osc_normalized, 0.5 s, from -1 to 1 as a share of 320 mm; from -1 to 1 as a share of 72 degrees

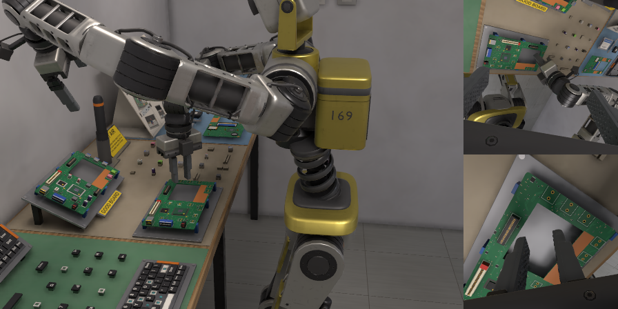R 337 -68 916, 0 1 -100, -70 -71 -1, 28. L 475 180 1243, -9 -54 -83, 16 -83 53, 110. Base. Camera -37 1197 1569, 17 -90 -41, -98 -18 -2

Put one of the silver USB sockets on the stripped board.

[0.118, -0.413, -0.032, 0.002, -0.001, -0.441, 0.50, 0.000, 0.000, 0.000, 0.000, 0.000, 0.000, -1.00, 0.000, 0.000, 0.000]
